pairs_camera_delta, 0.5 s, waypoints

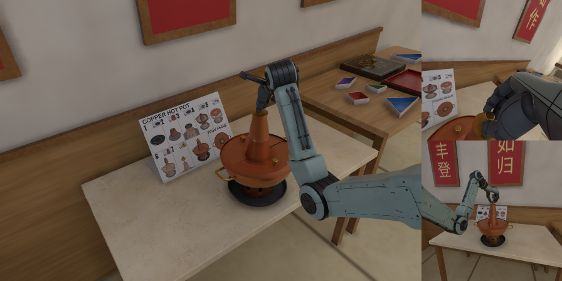R 177 -124 1054, -18 62 76, 39 -67 63, 12, tips 20 38 149, 31 70 150, 8 69 149, -13 52 67. Base. Camera 911, -6 -82 -57

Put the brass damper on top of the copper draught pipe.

position x=+0 y=+0 z=+0 grip=+4 thumb thumb_x=+0 thumb_y=-3 thumb_z=+0 index index_x=+0 index_y=+2 index_z=+0 middle middle_x=+0 middle_y=+2 middle_z=+0 ring ring_x=+0 ring_y=-1 ring_z=+0 | base forward=+0 left=+0 turn_left=+0.0
